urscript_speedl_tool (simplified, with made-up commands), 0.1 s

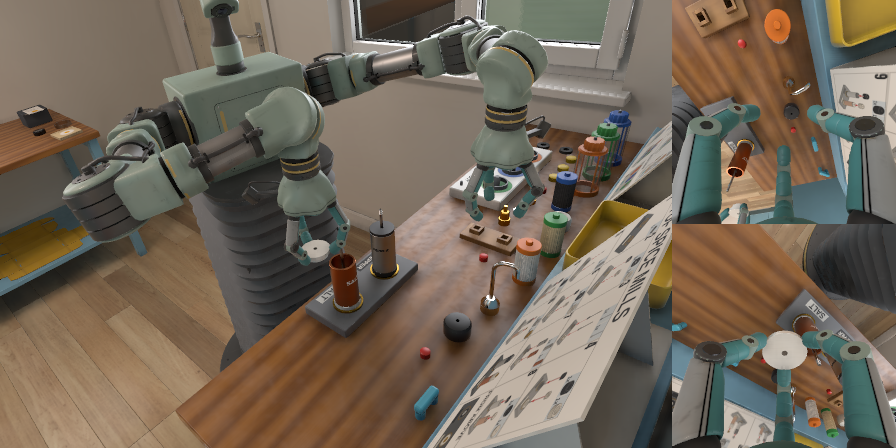R -90 468 619, 0 100 0, 53 1 85, 46, tips 0 -30 146, 27 15 146, -27 15 146. L 228 439 655, -1 100 0, 85 1 -53, 61, tips 0 39 146, 34 -19 146, -33 -19 147. Base. Camera 680, -6 56 82, 99 11 0

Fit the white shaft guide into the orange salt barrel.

right: speedl(in_tool([-0.047, 0.155, -0.080, 0.00, 0.00, 0.00]), a=5)
right: rq_move(200)
right: set_thumb([0.000, 0.000, 0.000])
right: set_index([0.000, 0.000, 0.000])
right: set_middle([0.000, 0.000, 0.000])
left: speedl(in_tool([0.000, 0.000, 0.000, 0.00, 0.00, 0.00]), a=5)
left: rq_move(146)
left: set_thumb([0.000, 0.000, 0.000])
left: set_index([0.000, 0.000, 0.000])
left: set_middle([0.000, 0.000, 0.000])
set_base([0.000, 0.000, 0.00])
